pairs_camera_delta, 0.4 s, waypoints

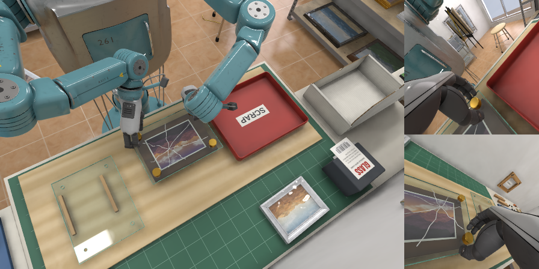R -195 3 774, -6 44 89, -16 88 -45, 38, tips 15 20 124, 24 73 125, 7 73 125. L -33 -77 825, -6 44 89, 37 84 -39, 37, tips 15 -21 124, 24 -72 125, 6 -73 125. Base. Camera 768, 6 -45 -89

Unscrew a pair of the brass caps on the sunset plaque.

R: position x=+0 y=+0 z=+0 grip=-13 thumb thumb_x=+0 thumb_y=+6 thumb_z=+0 index index_x=+0 index_y=-7 index_z=+0 middle middle_x=+0 middle_y=-7 middle_z=+0 | L: position x=+0 y=+0 z=+0 rotation rx=+0.1 ry=-0.3 rz=-0.5 grip=-12 thumb thumb_x=+0 thumb_y=-6 thumb_z=+0 index index_x=+0 index_y=+7 index_z=+0 middle middle_x=+0 middle_y=+6 middle_z=+0 | base forward=+0 left=+0 turn_left=+0.0
